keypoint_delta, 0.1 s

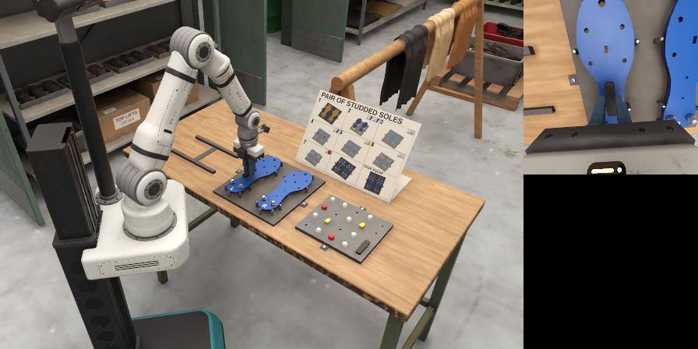R -46 971 1340, 1 100 1, 76 0 -65, 17. Base. Camera 1022, 0 59 80, 100 0 0

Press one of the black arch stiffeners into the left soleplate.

R500510500513500489487500511 B500500500
